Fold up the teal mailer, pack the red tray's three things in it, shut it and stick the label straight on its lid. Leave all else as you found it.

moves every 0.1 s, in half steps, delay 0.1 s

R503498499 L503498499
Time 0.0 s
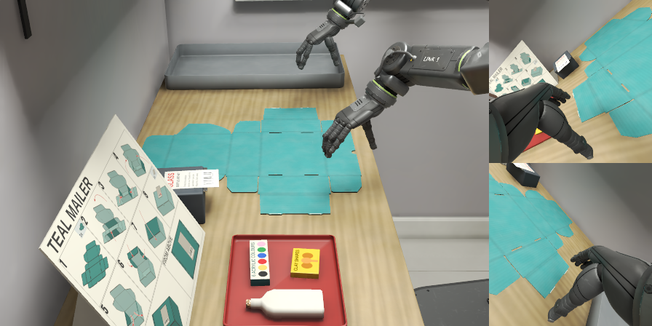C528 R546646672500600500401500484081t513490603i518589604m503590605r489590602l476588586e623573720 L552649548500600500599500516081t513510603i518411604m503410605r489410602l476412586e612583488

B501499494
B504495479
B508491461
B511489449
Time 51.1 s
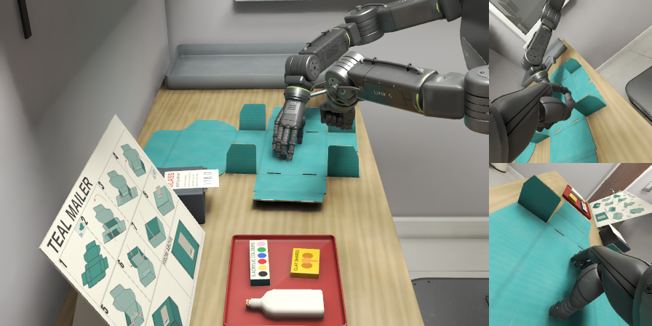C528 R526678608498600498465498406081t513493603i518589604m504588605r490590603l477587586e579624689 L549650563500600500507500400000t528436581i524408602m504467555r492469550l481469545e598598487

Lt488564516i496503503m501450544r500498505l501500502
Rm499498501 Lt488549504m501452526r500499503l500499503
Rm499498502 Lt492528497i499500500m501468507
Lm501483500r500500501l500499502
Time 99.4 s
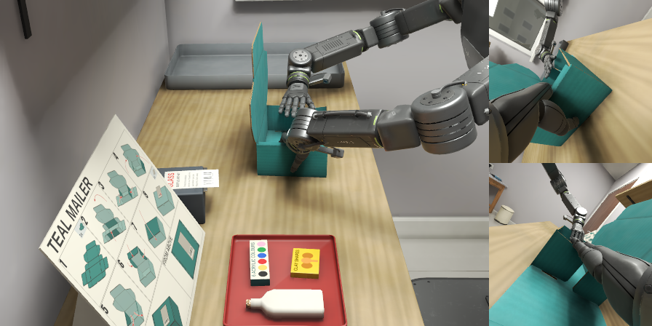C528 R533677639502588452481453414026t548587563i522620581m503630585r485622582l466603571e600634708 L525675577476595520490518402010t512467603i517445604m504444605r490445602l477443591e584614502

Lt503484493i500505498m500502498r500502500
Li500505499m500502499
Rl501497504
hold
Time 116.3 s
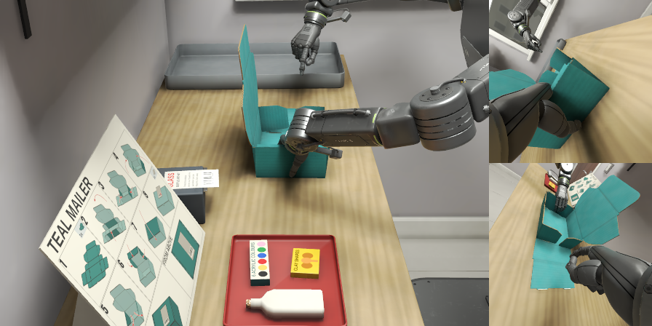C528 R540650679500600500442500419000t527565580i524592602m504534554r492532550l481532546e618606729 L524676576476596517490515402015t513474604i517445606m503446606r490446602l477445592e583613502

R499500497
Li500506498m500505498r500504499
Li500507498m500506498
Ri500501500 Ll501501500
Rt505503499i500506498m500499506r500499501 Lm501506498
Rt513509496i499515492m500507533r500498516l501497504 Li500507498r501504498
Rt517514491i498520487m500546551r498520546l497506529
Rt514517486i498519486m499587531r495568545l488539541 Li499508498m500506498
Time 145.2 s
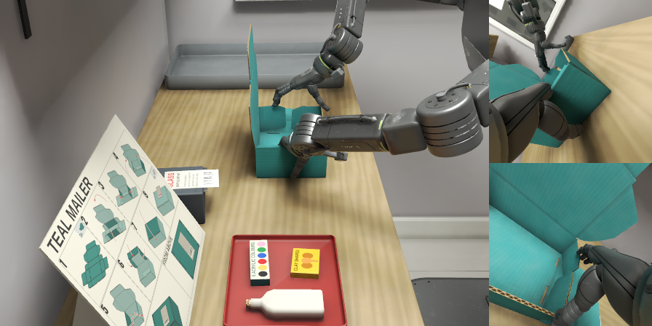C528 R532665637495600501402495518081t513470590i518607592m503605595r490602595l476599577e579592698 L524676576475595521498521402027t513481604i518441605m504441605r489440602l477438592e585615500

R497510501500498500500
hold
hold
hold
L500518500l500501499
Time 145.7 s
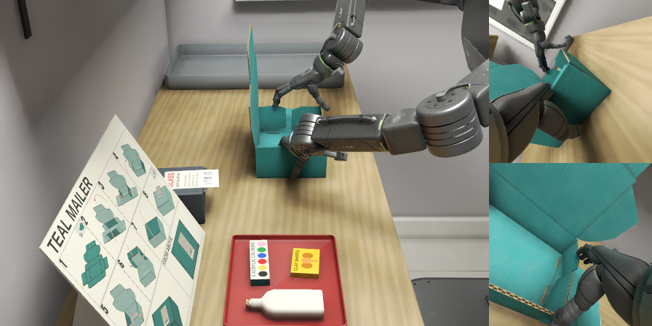C528 R532665637495600501402495517081t513471590i518607592m503605595r490602595l476599577e579592699 L524676576475595521498521402027t513481604i518441605m504441605r489440602l477438592e585615500

L500508500
L500498500497500503500e496484499
L500492500495500503500e496482499
L499492502e499482497
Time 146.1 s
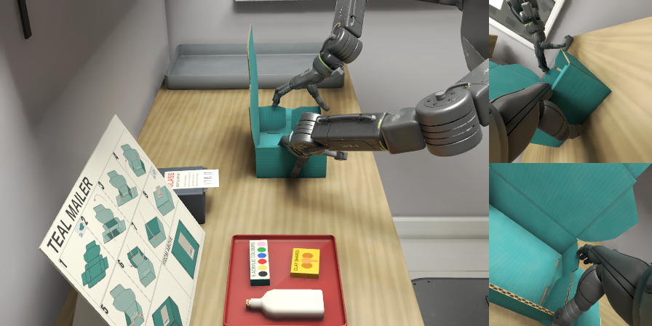C528 R531665637495600501402495517081t513471590i517607592m503605595r490602595l476599577e579592699 L524676576475595520498520402027t513481604i518441605m504441605r489440602l477439591e585614500

L501494503
R501510503
hold
hold
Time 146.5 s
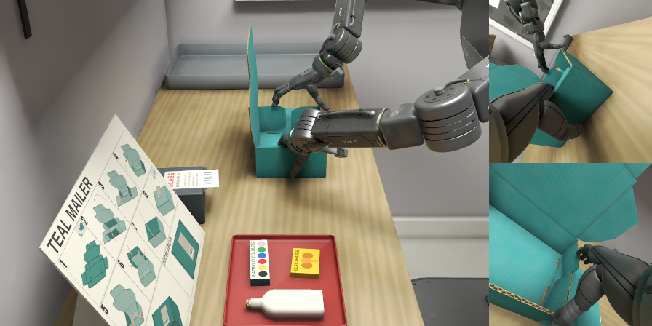C528 R531665637495600501402495517081t513471590i518607592m503605595r490602595l476599577e579592699 L524675576475595519498519402027t513481604i518441605m504441605r489440602l477439591e585612500

L500500500
L500504500
L500514500502500501500l500499501
R501498503 L499522502
R501478503e503482503 L501526503
R497466508500492500500e511474512 L502526501
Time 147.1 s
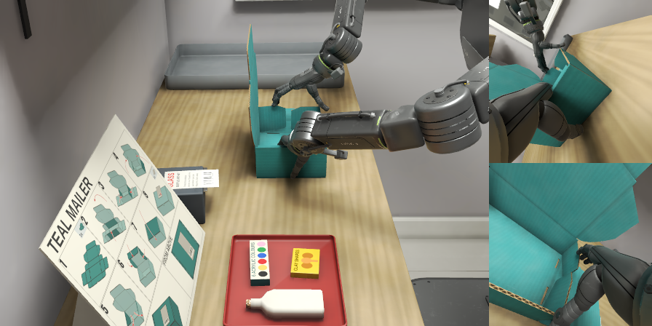C528 R531665637495600501402495517081t513471591i518607592m503605595r490602595l476599577e579592699 L524676576474595519498519402027t513481604i518441605m504441605r489440602l477438592e585613500

R490466516503478499500t500503502m500499501l500499501e520472523 L502524501500500500500
R486476523504464495500t499502502i500499501r500499501e528476535
R482484528503454492500t499503502i500498501m500498501e533478539
R481488532503452492500t500500501i500498503m500497503r500496503l500496503
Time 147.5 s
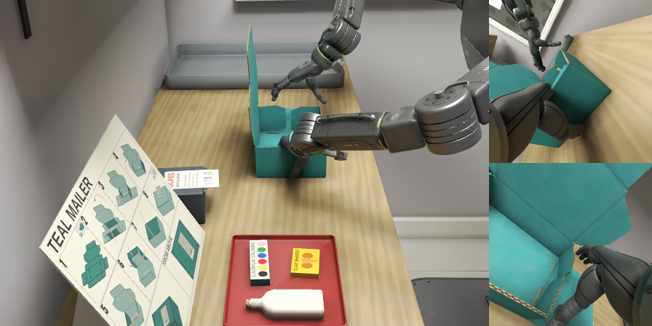C528 R531660638495600501401495511081t513475593i518605593m504604595r490602595l476598577e582588702 L524676576475595520498520402027t513481604i518441605m504441605r489440602l477438592e585614500

R481488532503450492500t500504504i500493506m500496504r500495503l500495504
R481488532503450492500t500507505i500491506
R481486532503450492500i500493504m500495503l500499501
R482488528502454494500t500508504i500494502m500496501r500499501
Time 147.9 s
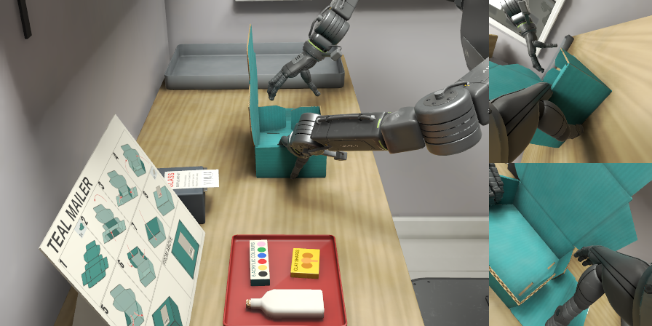C528 R528658644500600502402501480081t513480598i518599599m504600599r490597598l476594581e587585707 L524676576475595521498521402027t513481604i518441605m504441605r489440602l477438592e585614500

R487490519t500495497i500500501m500498501
R492496510501484498500t500499500i500500501m500498502
R497498503t500508502i500497501m500497501
Rt500499499i500499500m500499501
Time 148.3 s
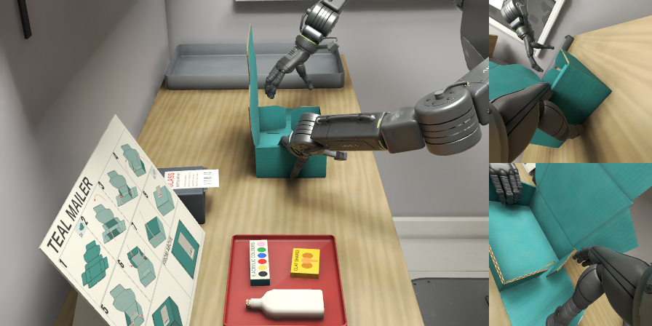C528 R526656648502600503408503462081t513481599i518596601m504597601r490596599l476594581e589583710 L524676576475595521498521402027t513481604i518441605m504441605r489440602l477438592e585614500

Rt500502500i500498500m500499500
Rt500510502i500493502m500496501
Rt500499500i500503499m500501500 L500500500500500500500
Rt500506502i500498501m500498501
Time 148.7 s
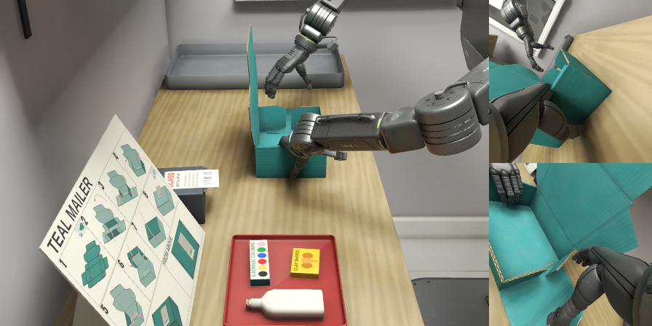C528 R526656648502600503408504461081t513485600i518593601m504595602r490596599l476594581e589583710 L524676576475595521498521402027t513481604i518441605m504441605r489440602l477438592e585614500

Rt501516503i500493502m500496501
Rt501527504i499486504m500492502 L500502500
Rt501523502m500494501
Rt500483497i500508498m500503500r500497502l500497502
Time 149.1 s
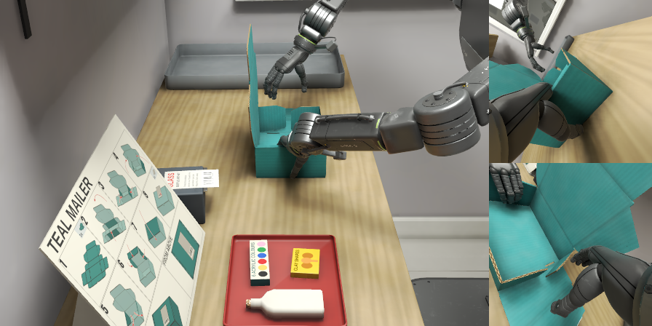C528 R525657648503600504408504461072t513503605i518585604m504590603r490596599l476594581e589583710 L524676576476595521498521402027t513481604i518441605m504441605r489440602l477438592e585614500

Rt499473495i501514496m500508498r499500500l500499500
hold
Rt500491497r500501499l500502499
Rt507502501i500505498m500503499
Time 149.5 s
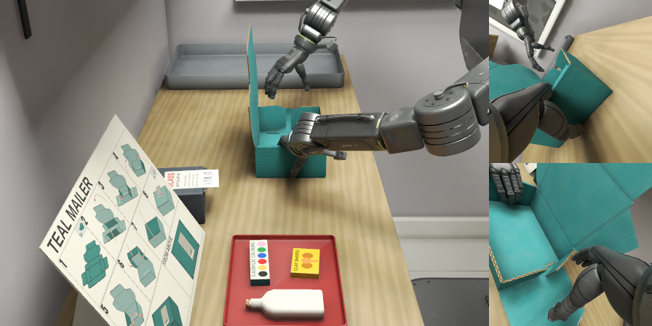C528 R525656648503600504408504461081t513487602i518593602m504594602r489595599l476592582e589583710 L524676576475595521498521402027t513481604i518441605m504441605r489440602l477438592e585614500

Rt536527501i501512493m500509498r500504498
Rt551554489i503517489m500519494r499510495l497502498
Rt541576471i504518486m500526488r497519490l494504496
Rt503579461i503515486m500523487r497517489l492507493
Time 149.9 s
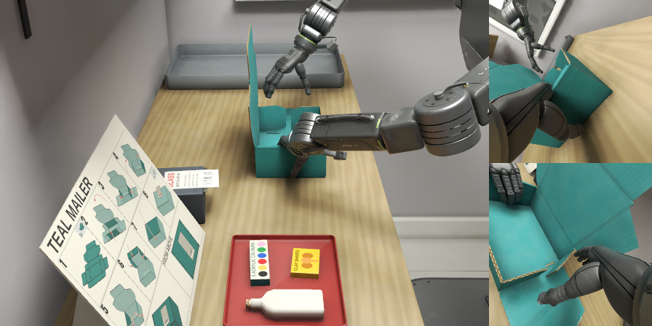C528 R525657648503600504408504461081t546507602i519605595m504605600r489600597l476594581e589583710 L524676576475595521498521402027t513481604i518441605m504441605r489440602l477438592e585614500

Rt484554470m500514490r497513490l493508491
Rt485523488i501505495m500503498r498507494l496505495
Rt491506499i501499501m500498502r499503497
Rt496495508i501490510m500469517r501485511l499498501
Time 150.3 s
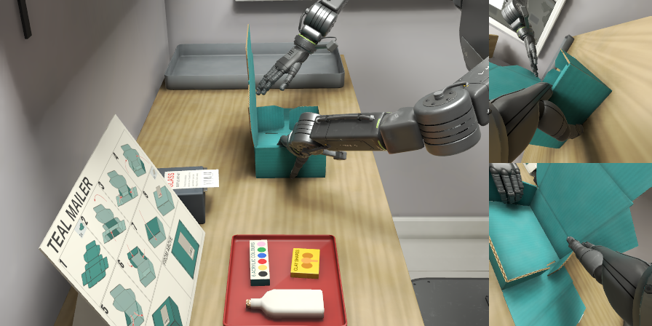C528 R525657648503600504408504461027t553583564i522620582m504626588r486619585l468600576e589583710 L524676576475595521498521402027t513481604i518441605m504441605r489440602l477438592e585614500

Rt489490512i502484514m500424506r503445516l503470513
Rt482485513i501476517m501413469r506417489l511438501
Rt480488508i501482511m501441452r505431454l513436472
Rt487492503r504466450l506460460
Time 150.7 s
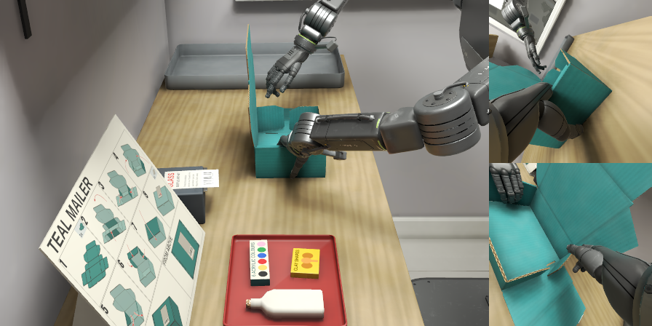C528 R525657648503600504408504461000t541575577i524605596m504552596r488565600l475570588e589583710 L524676576475595521498521402027t513481604i518441605m504441605r489440602l477438592e585614500

Rt494497499i500495502l504490469
Rt498498500m500500494l503501490
Rt499497501m500501495r500501497l502501496
R498500506501488498500t500497501l501501498 L503508499
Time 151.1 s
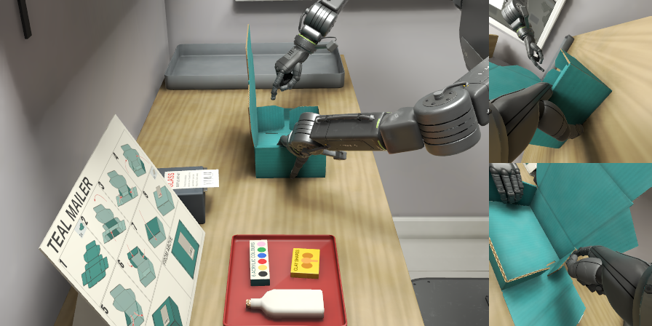C528 R525657648503600504408504461000t528568578i524593602m505533557r492531550l481530548e589583710 L524676576475595521498521402027t513481604i518441605m504441605r489440602l477438592e585614500

R491500514501474496500t500499500 L503514499
R484500522501464496500e504516508 L502518501
R483500526502458494500e502522507 L500522500
R481502525502456494500
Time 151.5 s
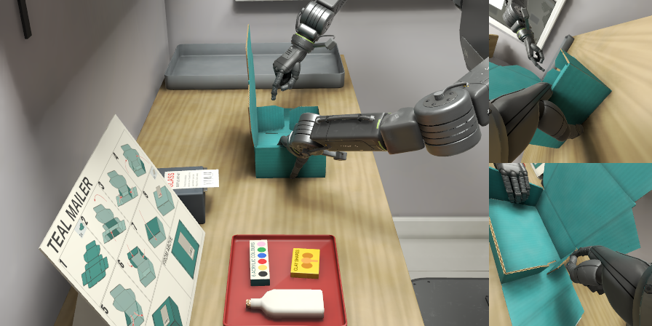C528 R524657649504600505413506451000t528566579i524592602m505534553r492532549l482531546e590583710 L524676576475595521498521402027t513481604i518441605m504441605r489440602l477438592e585614500

R481502525502454494500 L501522498
R479506525501454496500
R480514523501454496500
R483530520501462496500
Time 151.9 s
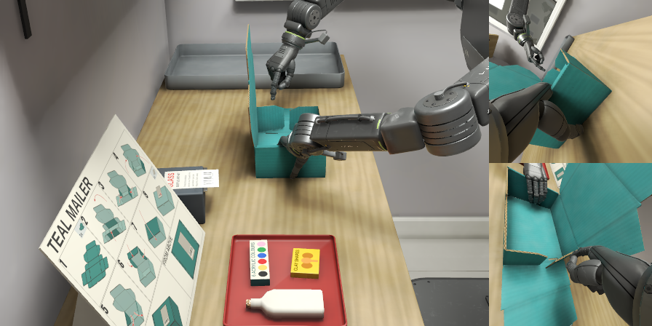C528 R521657654506600507427509432000t528566579i524592602m505534553r492532549l482531546e590588711 L524676577476595521499521402027t513481604i518441605m504441605r489440602l477438592e585614500

R488546511501474498500
R501544492501492498500
R511528472500506500500e492496491
R521512450500522500500
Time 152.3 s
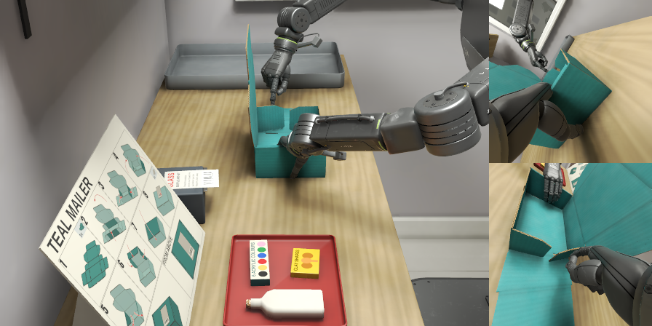C528 R519663656506599508440510421000t528566579i524592602m505534553r492532549l482531546e588593710 L524676577476595521499521402027t513481604i518441605m504441605r489440602l477438592e585614500

R522502436500536500500
R518500428500546500500
R508500425500550500500
R494500429500546500500
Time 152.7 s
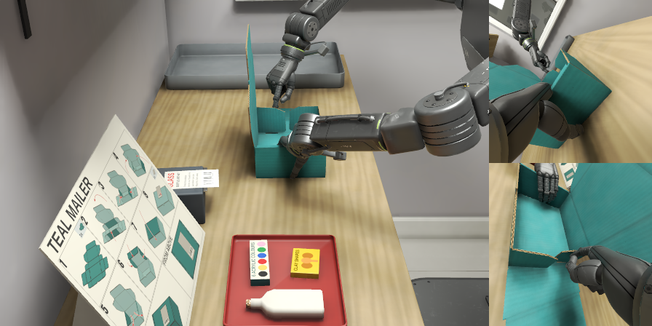C528 R523664647508599507428511432000t528566579i524592602m505534553r492532549l482531546e585589707 L524676577476595521499521402027t513481604i518441605m504441605r489440602l477438592e585614500

R480502434498538499500
R465502446497524501500
R455502458499514502500i501501500
R461502472e477502463
